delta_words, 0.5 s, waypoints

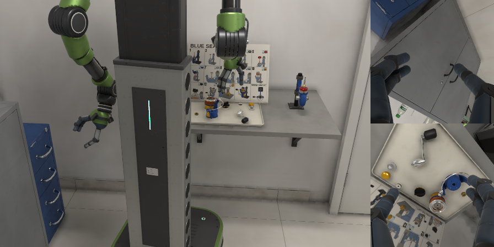R 211 653 1672, 1 100 0, -75 1 -66, 114, tips 0 -66 145, 12 65 146, -12 65 147. L -431 783 1432, -70 72 -5, 53 47 -70, 72, tips 0 45 145, 12 -44 146, -12 -44 146. Base. Camera 1567, 0 45 89, 100 0 0

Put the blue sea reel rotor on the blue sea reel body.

R left 85 down 48 near 3 ccw 22 tipleft 1t500500500i500500500m500500500 L right 0 open 1t500500500i500500500m500500500 B500500500
